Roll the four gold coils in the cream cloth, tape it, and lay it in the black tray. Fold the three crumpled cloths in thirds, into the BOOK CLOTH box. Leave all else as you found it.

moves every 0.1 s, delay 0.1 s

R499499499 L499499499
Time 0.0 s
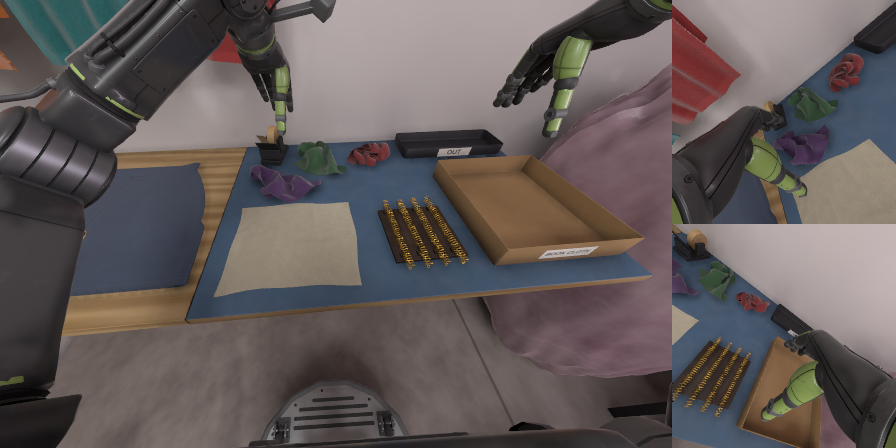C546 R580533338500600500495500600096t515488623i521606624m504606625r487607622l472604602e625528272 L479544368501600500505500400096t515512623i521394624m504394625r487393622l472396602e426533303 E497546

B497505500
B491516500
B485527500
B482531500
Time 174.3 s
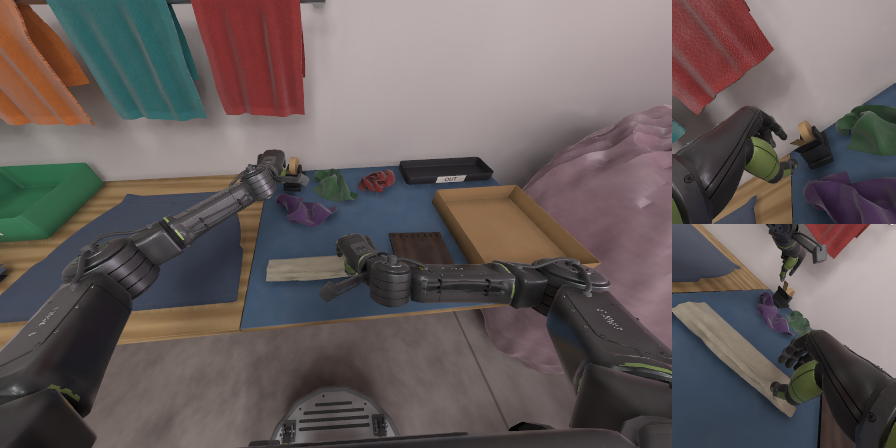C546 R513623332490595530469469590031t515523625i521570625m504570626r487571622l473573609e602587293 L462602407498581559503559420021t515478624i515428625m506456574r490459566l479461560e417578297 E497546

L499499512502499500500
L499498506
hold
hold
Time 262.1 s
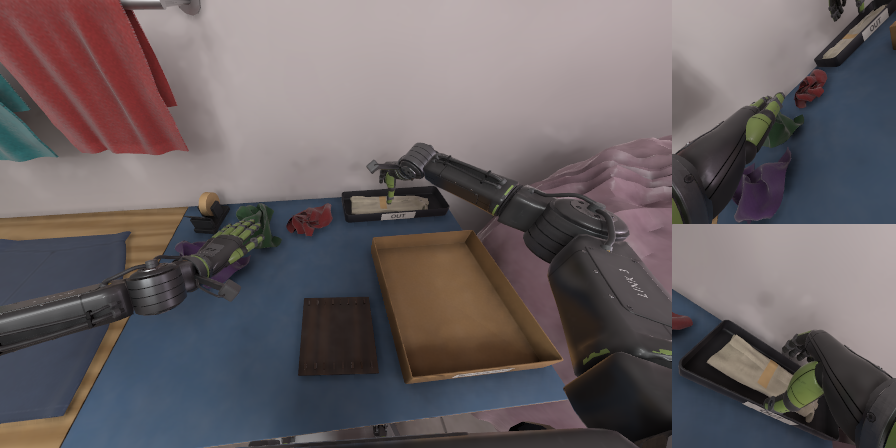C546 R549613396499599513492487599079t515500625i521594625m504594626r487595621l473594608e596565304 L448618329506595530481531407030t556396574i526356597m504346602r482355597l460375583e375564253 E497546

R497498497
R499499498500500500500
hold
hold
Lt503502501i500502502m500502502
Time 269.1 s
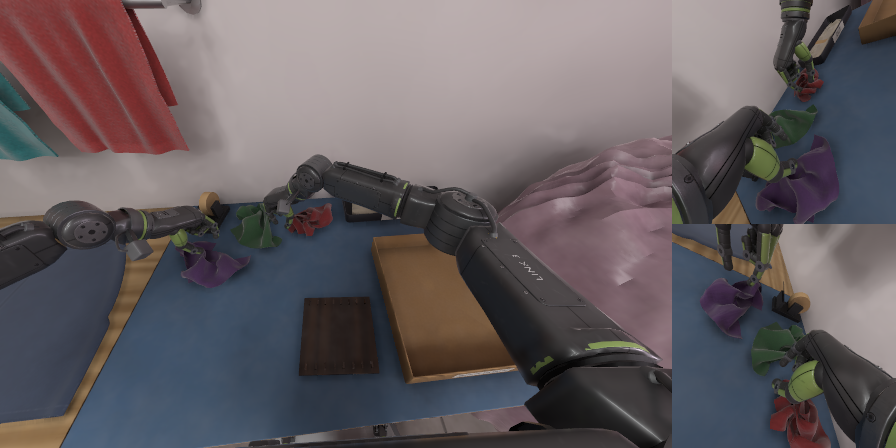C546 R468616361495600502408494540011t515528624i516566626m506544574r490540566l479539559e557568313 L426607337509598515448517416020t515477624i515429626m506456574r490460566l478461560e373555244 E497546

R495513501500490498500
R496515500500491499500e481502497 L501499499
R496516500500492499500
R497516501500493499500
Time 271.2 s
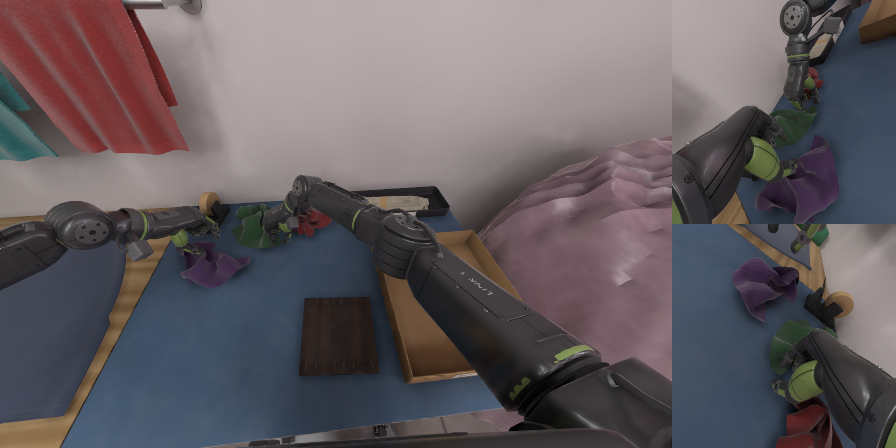C546 R463636364500600500401500512010t515529624i515565626m506543575r490540566l479539559e535575306 L426608337509598515448517417020t515477624i515429626m506456574r490460566l478461560e373555244 E497546

hold
hold
Ri500501500
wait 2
Rt500504500i501496500
hold
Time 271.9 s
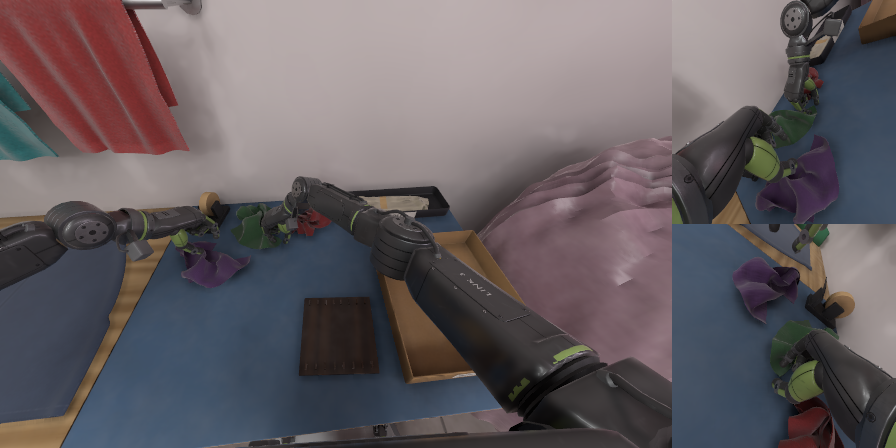C546 R463637363500600500401500512010t515529624i515565625m506543575r490540566l479539559e534575306 L426608337509598515448517416020t515477624i515429626m506456574r490460566l478461560e373555244 E497546

Ri501495500
Rt500503500i500495500
Rt500503500i500495500
Ri500495500
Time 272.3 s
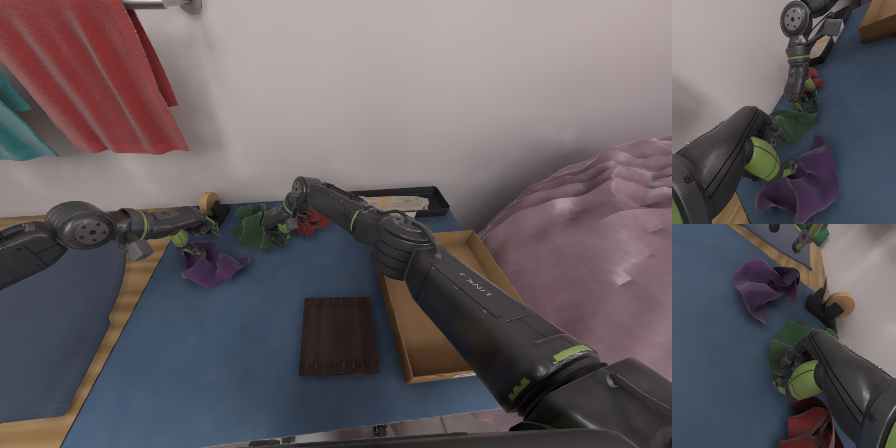C546 R463637363500600500401500512004t515533624i516560626m506543575r490540566l479539559e534575306 L426608337509598515448517416020t515477624i515429626m506456574r490460566l478461560e373555244 E497546

Rt500503500i501495500
Rt500503501i501494500
Rt500503500i501494499
R502500498t500504500i501494498
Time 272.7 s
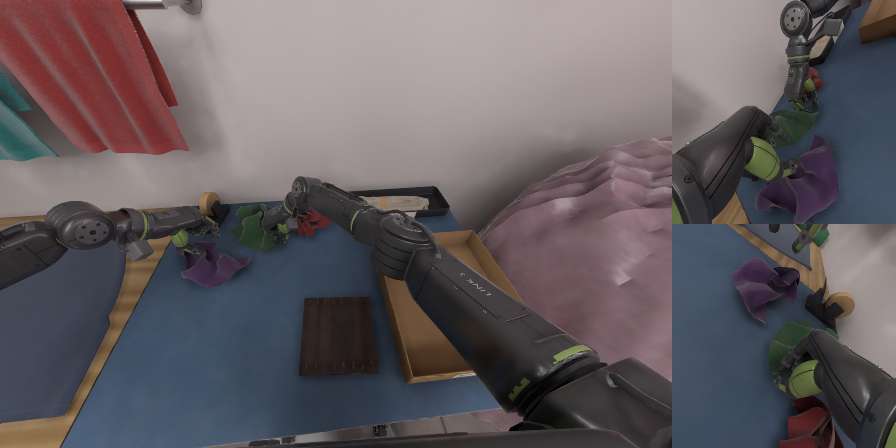C546 R463637363500600500401500512000t516536624i516555626m506543575r490540566l479539559e534575306 L426608337509598515448517417020t515477624i515429626m506456574r490460566l478461560e373555244 E497546

Rt500506499i501494498
hold
Rt500507500i499500500
Rt500507498i501495498m500500499
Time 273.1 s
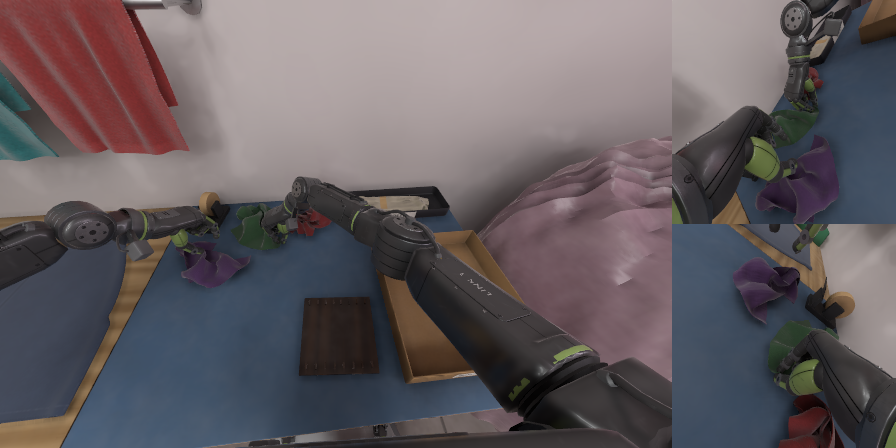C546 R463637363500600500401500512000t515538625i517553626m506543575r490540566l479539559e534575306 L426608337509598515448517417020t515477624i515429626m506456574r490460566l478461560e373555244 E497546

Rt501515495i502486495m500500497r500500498l500500498
Rt502521491i504478491r500500497
Rt502522491i504477491m500500497r500500497l501500497
Rm500500497r500500497
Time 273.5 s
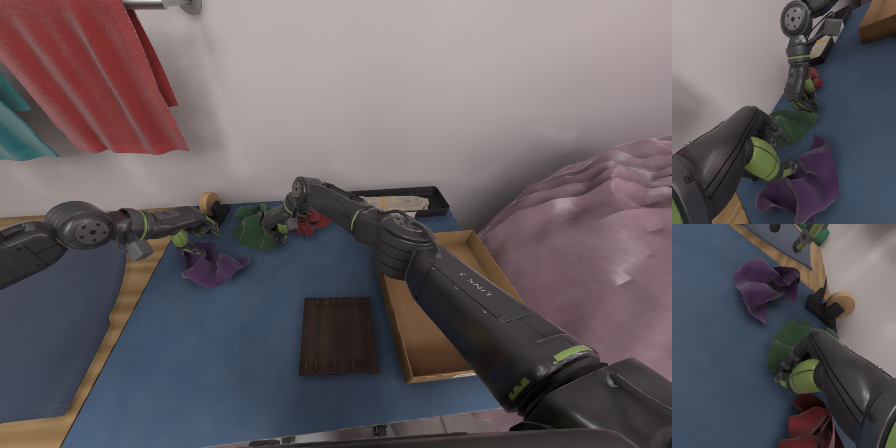C546 R463637363500600500401500512000t515539625i516552626m506543572r490540564l479539558e534575306 L426608337509598515448517416020t515477624i515429626m506456574r490460566l478461560e373555244 E497546

Rt502523491m500500497r500500497l501501498
Rt502525491i504478490m500500497r500500497l500500498
Rm500500497r500500497l500500498
Rm500500497l500500498
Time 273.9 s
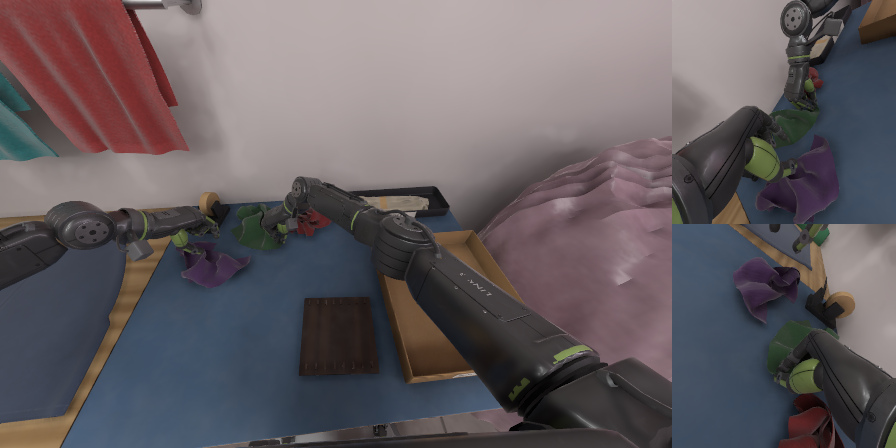C546 R463637363500600500401500512000t515539625i517550625m506543569r490540561l479540555e534575306 L426608337509598515448517417020t515477624i515429626m506456574r490460566l478461560e373555244 E497546

Rt502524490m500500497r500501497l500501498
Rm500500497l500501498
hold
Rm500501498r499501499l500501499
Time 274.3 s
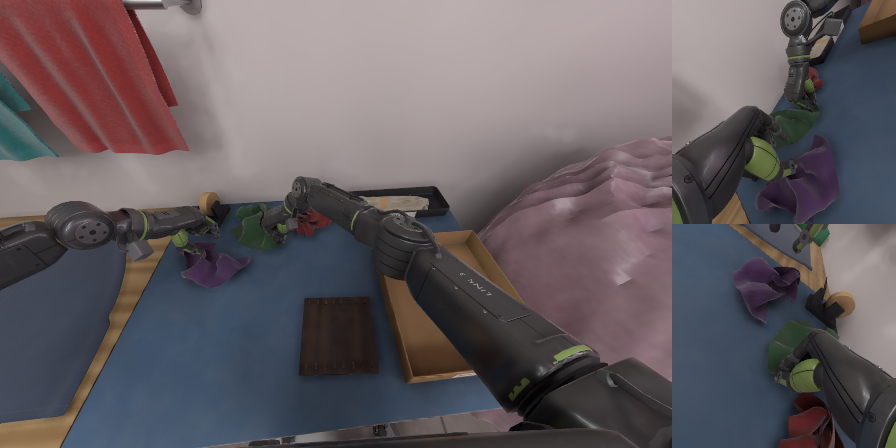C546 R463637363500600500401500512000t515540625i517551625m506544564r490541557l479540552e534575306 L426608337509598515448517417020t515477624i515429626m506456574r490460566l478461560e373555244 E497546

hold
Rm500501499r499501499l500501499
Rr500502499
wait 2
R501498499500501501500
R501496499 L502499498
R500492499 L502498497501501499500
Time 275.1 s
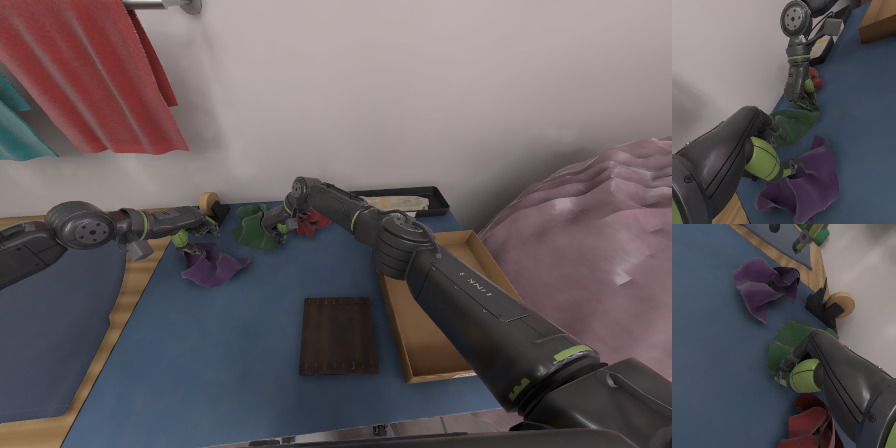C546 R463637363500600500401500513000t515540625i517551625m506545563r490543556l478542551e534575306 L426608337509598515448517417020t515477624i515429626m506456574r490460566l478461560e373555244 E497546

R500487499500501501500 L502498495502501499500
R500482500500502501500 L503498493502501498500
R500479500500503501500e508489505 L504498493503501498500
R500475500500504502500 L504498492503501498500
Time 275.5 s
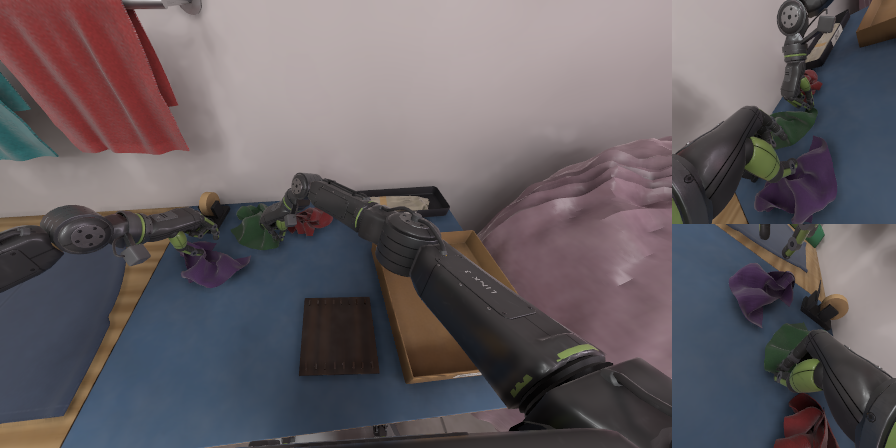C546 R463632363499600500401499515000t515540625i517551625m506545563r490543556l478542551e537574308 L426607335511598517447520418020t515477624i515429626m506456574r490460566l478461560e373555242 E497546

R501473500500505503500 L504499491503501498500
R501471500501506503500 L504499490504502497500
R502470500501507503500 L504498490504502497500
R502469499501507503500 L504498490504501497500
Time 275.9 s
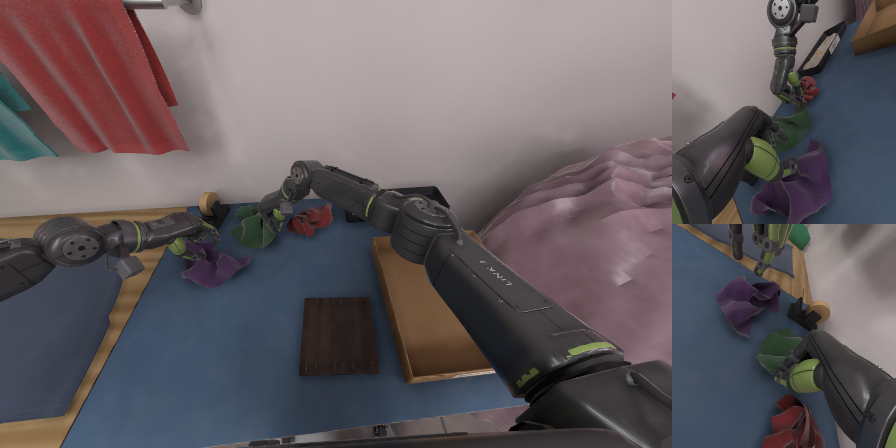C546 R462621364495600501403495522000t515540625i517551625m506545563r490543556l478542551e544569311 L428607332515596521446526420020t515477624i515429626m506456574r490460566l478461560e372555237 E497546

R501469499501508504500 L504498490504501497500
R501470499501510504500e514483505 L505499490504502497500
R502470499501511504500e515481504 L505499490504502497500
R502470498502510504500e514482503 L505498490504502497500
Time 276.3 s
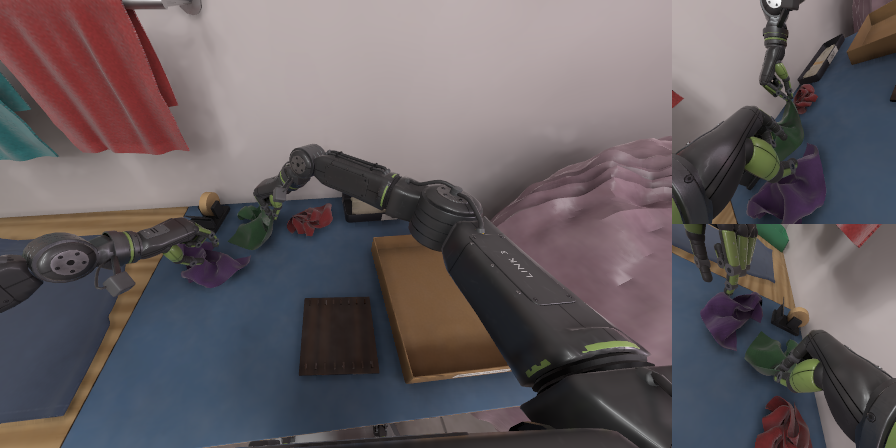C546 R462608364490599503406490534000t515540625i517551625m506545563r490543556l478542551e551563313 L429607329520594527446533423020t515477624i515429626m506456574r490460566l478461560e372554232 E497546

R502471499502510505500e513483502 L504498490504502497500
R502472499502511505500 L505498490503502497500
R503472498502511504500 L504498490503501497500
R505473495502511504500 L505499490504502497500
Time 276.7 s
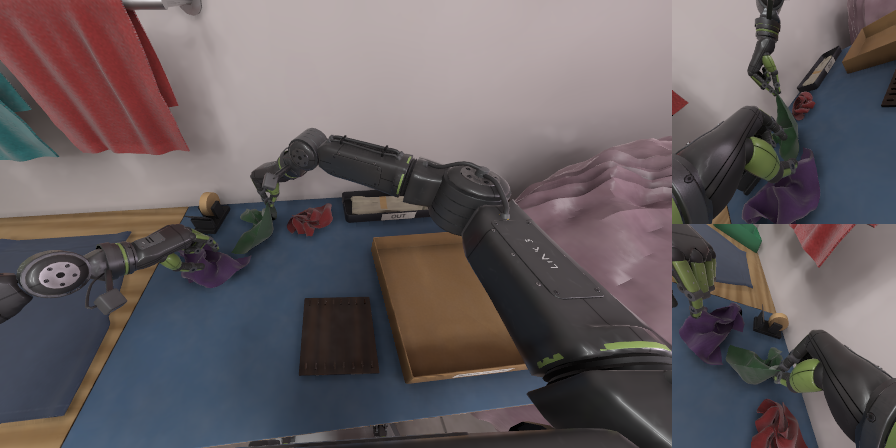C546 R462596364484598508414482548000t515540625i517551625m506545563r490543556l478542551e558555314 L431607325525592531445540427020t515477624i515429626m506456574r490460566l478461560e372554228 E497546

R508473494503511505500 L505498490504502497500
R509473492503511505500 L505498490504501498500
R511473491504512505500 L504498490504501498500
R512475489504512504500 L504498490504502497500
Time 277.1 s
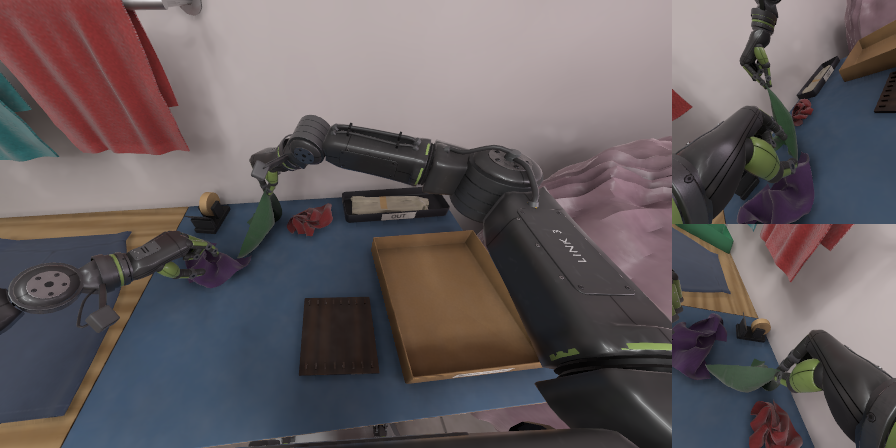C546 R464585362480597515424475560000t515540625i517551625m506545563r490543556l478542551e564548314 L432606321530589536446546430020t515477624i515429626m506456574r490460566l478461560e372553224 E497546

R513476488503511504500e514484497 L504498491504502497500
R512477488503510504500e512486497 L504498491504502498500
R512478487503510503500 L504498490504502497500
R513480485503510502500 L504498490504502497500
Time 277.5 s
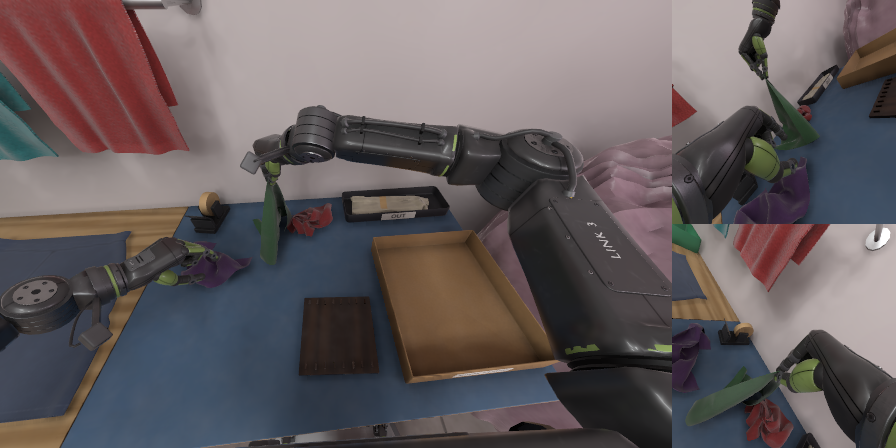C546 R469574358477594524437467570000t515540625i517551625m506545563r490543556l478542551e571542313 L433606317534585540446553434020t515477624i515429626m506456574r490460566l478461560e372554219 E497546

R514481484503510502500 L504498490504501497500e504513486
R514482482502509502500 L504498490504501498500e504513486
R514483481502508502500 L505498491504502498500e504514487
R513486481502507501500 L504499492503502497500e504513489
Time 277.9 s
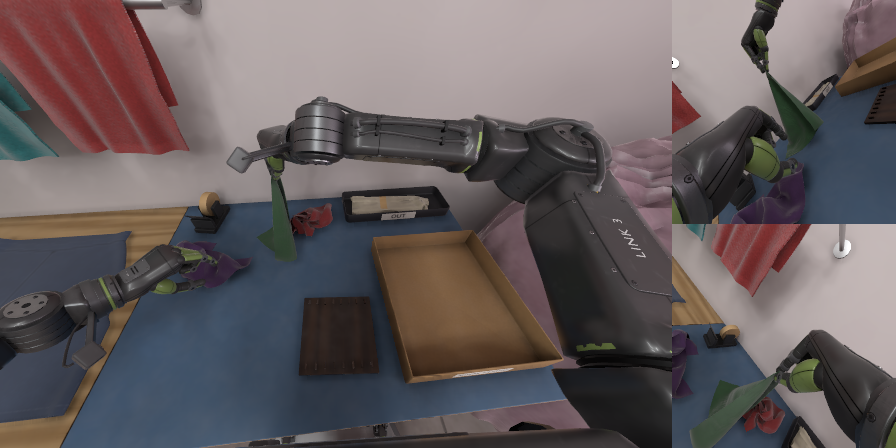C546 R475566351478592531449462577000t515540625i517550625m506545563r490543556l478542551e574538312 L435605314539581544447559439020t515477624i515429626m506456574r490460566l478461560e374559213 E497546

R512488483502506501500 L503499493502501497500e504511490
R510490486501505501500 L503499494502501499500e504510491
R508493488501503500500 L503498495502501499500e504510493
R506496492501502500500 L502498497e503508495
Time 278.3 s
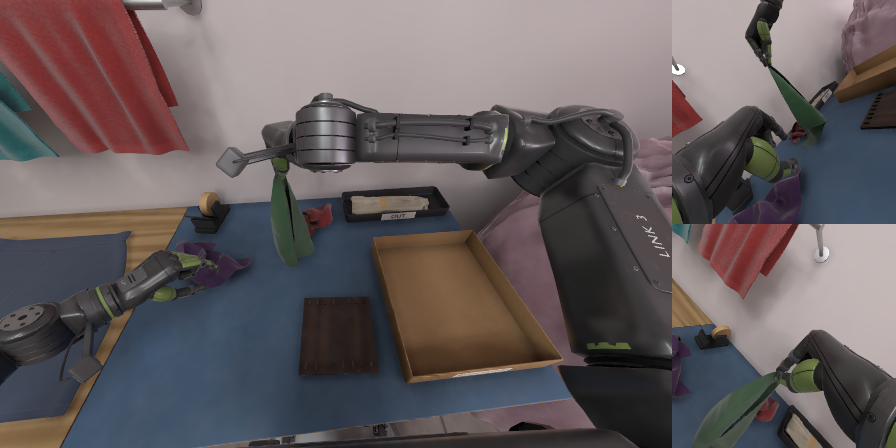C546 R479562345479591536457458580000t515540625i517550625m506545563r490543556l478542551e577534311 L436606311542578547448563442020t515477624i515429626m506456574r490460566l478461560e375564209 E497546

R504497495 L501499498
hold
L501499499
hold
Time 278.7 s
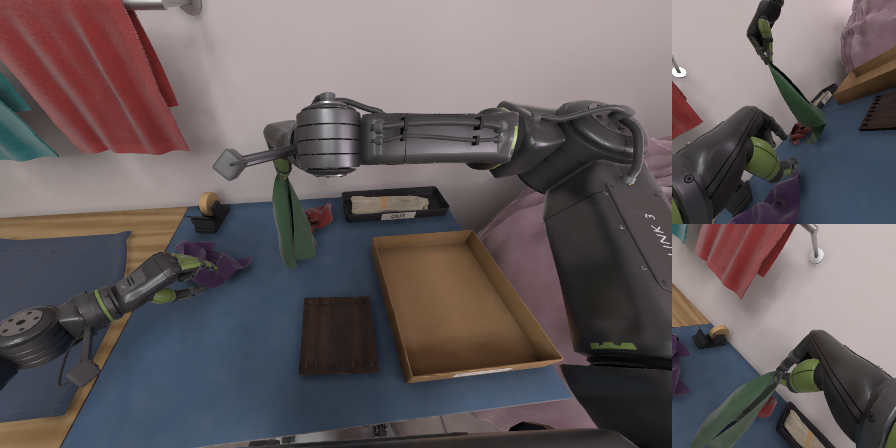C546 R481560342480591537458457580000t515540625i517550625m506545563r490543556l478542551e577533310 L437605310543577547448564443020t515477624i515429626m506456574r490460566l478461560e376566208 E497546

hold
hold
hold
R501500499500501500500
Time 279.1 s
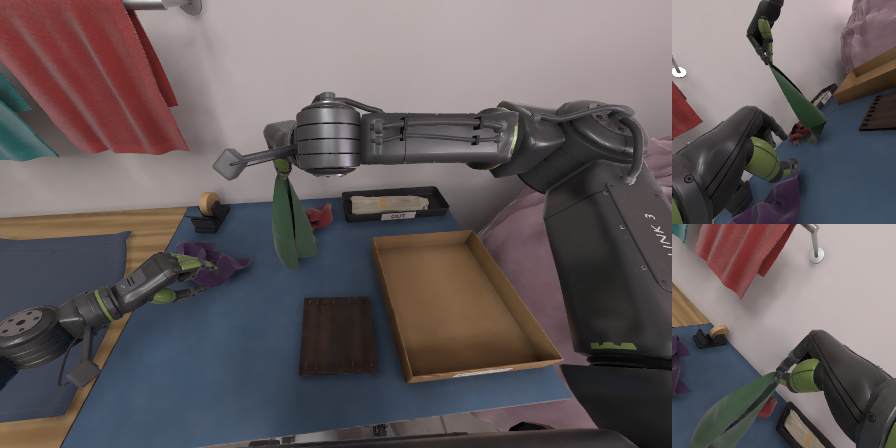C546 R481560343480591537458458580000t515540625i517550625m506545563r490543556l478542551e577533310 L437605310543577547448564443020t515477624i515429626m506456574r490460566l478461560e376566208 E497546

hold
R501499499500500500500
R501499499
hold
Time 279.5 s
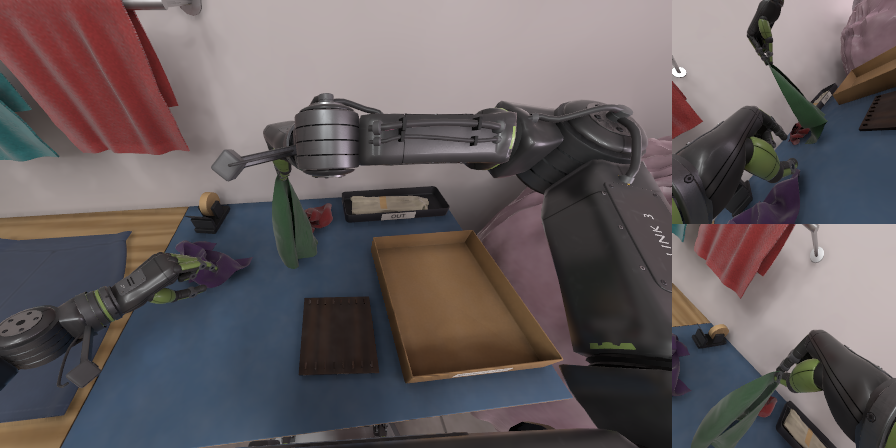C546 R481561342480591537458458581000t515540625i517550625m506545563r490543556l478542551e577533310 L437605310543577547448564443020t515477624i515429626m506456574r490460566l478461560e376566208 E497546

hold
hold
hold
hold
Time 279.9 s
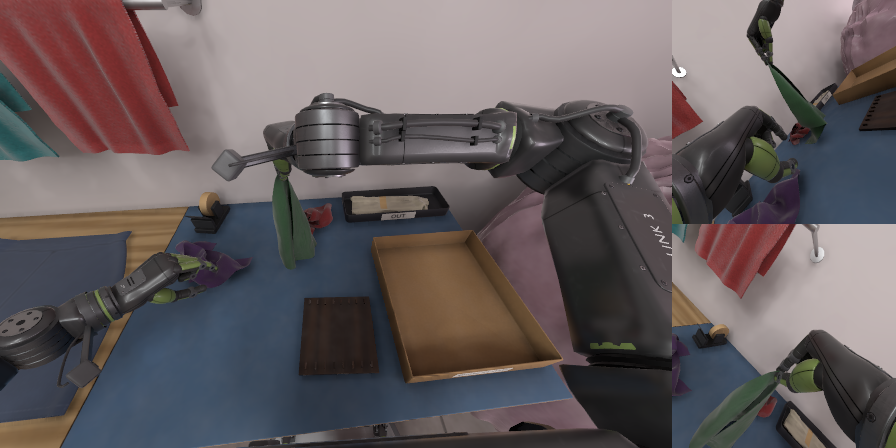C546 R481561342480591537458458581000t515540625i517550625m506545563r490543556l478542551e577533310 L437605310543577547448564443020t515477624i515429626m506456574r490460566l478461560e376566208 E497546

hold
hold
hold
hold
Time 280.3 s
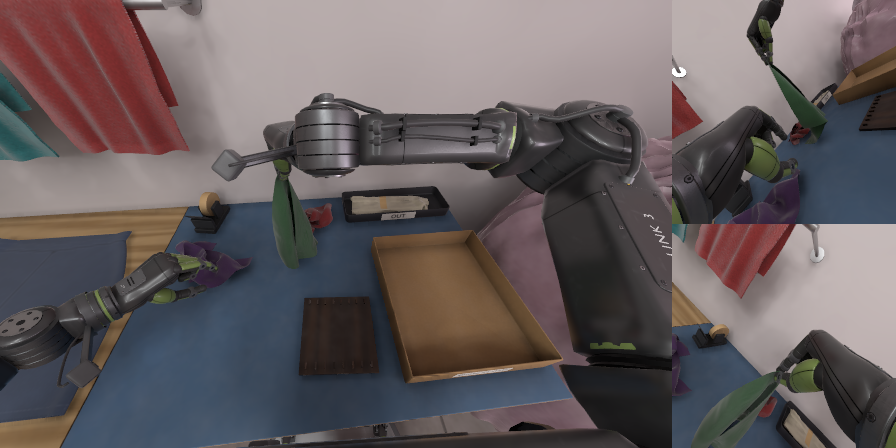C546 R481561342480591537458458581000t515540625i517550625m506545563r490543556l478542551e577533310 L437605310543577547448564443020t515477624i515429626m506456574r490460566l478461560e376566208 E497546

hold
hold
hold
hold
